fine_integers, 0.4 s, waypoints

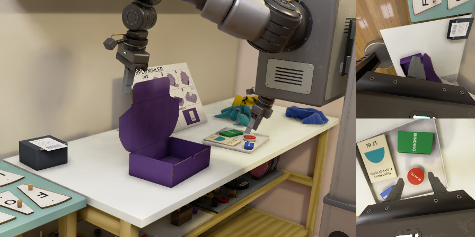R 445 -495 854, 33 2 -94, 7 -100 0, 63. L 486 257 1113, 17 1 -99, 90 -40 15, 0. Camera -382 1250 1390, 55 -80 -26, -81 -58 6
44501,-49471,85447,-30833,-1029,-5209,6321,48640,25691,111271,25440,16736,2263,0

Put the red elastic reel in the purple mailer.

44500,-49392,82158,-30834,-1026,-5201,6021,48630,25675,111277,25441,16739,2260,20
